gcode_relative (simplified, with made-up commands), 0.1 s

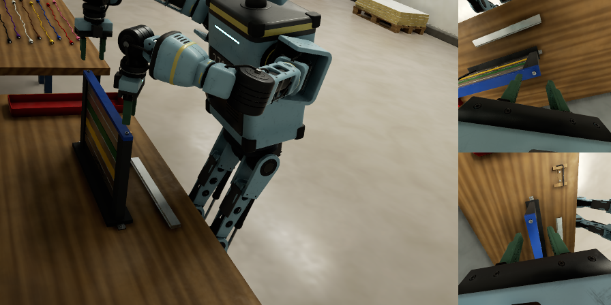R 491 -202 369, -1 0 -100, -100 -5 1, 50. L 498 223 366, 0 -1 -100, 50 87 -1, 50. Base. Camera 889 1297 946, -49 -72 -49, -87 46 20

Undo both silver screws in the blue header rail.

T1 G91 G1 X2.0 Y-3.0 Z-0.6 A0.1 B0.2 C-4.4 S50.0
